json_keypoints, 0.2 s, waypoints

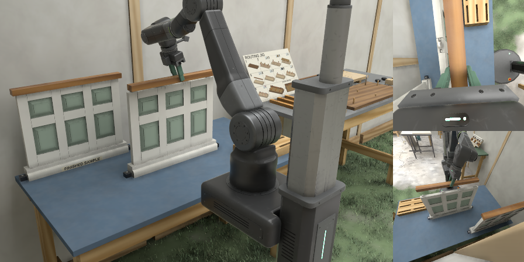R 666 -159 419, 0 -32 -95, -100 0 0, 38. Base. Camera -674 817 821, 73 -58 -37, -63 -78 0
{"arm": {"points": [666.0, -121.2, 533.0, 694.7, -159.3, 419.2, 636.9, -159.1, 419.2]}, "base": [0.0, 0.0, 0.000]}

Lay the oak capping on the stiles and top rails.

{"arm": {"points": [671.9, -120.8, 534.4, 681.9, -158.9, 420.6, 661.5, -158.9, 420.6]}, "base": [0.1, -0.1, 0.000]}
